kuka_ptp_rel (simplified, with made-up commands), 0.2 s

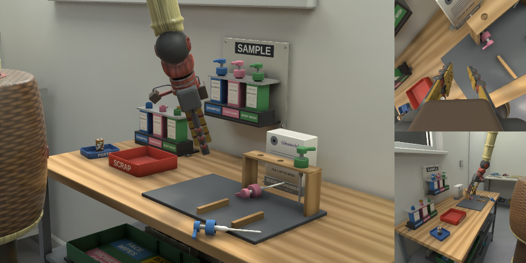R joints 12 29 34 103 -63 -15 75, 598 -53 141, 38 15 -91, -31 -91 -28, 41. Torso joints 419. Base. Camera -69 -1326 517, 44 87 -23, 89 -45 1

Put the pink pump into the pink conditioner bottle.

PTP_REL {A1 8.53, A2 3.55, A3 -1.04, A4 -1.27, A5 -8.81, A6 -8.22, A7 -5.52}
